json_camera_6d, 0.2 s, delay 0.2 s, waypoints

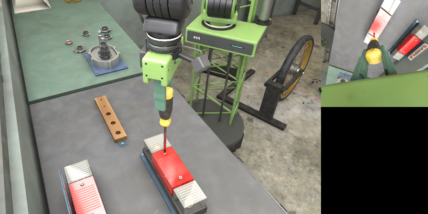R 7 -7 612, 0 77 64, -32 61 -73, 30. Base. Camera 1566, 0 -77 -64
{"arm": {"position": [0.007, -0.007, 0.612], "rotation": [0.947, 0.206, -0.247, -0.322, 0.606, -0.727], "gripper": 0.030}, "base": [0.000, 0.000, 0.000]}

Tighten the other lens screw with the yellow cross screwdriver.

{"arm": {"position": [0.007, -0.005, 0.615], "rotation": [0.780, 0.401, -0.481, -0.626, 0.500, -0.599], "gripper": 0.021}, "base": [0.000, 0.000, 0.000]}
